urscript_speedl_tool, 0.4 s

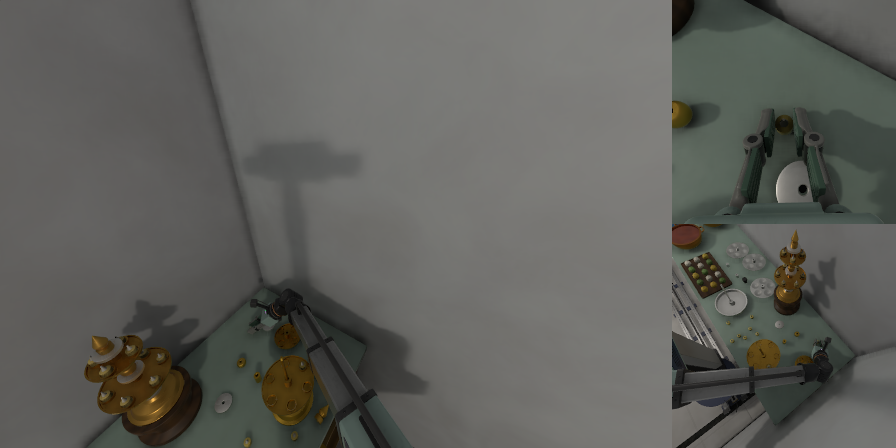R -348 879 540, -76 64 -11, -14 0 99, 19. Base. Camera 909, 0 56 83, 100 0 0

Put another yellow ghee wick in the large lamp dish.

speedl(in_tool([0.084, -0.035, -0.107, 0.00, 0.00, 0.00]), a=5)
rq_move(214)
set_base([0.000, 0.000, 0.000])
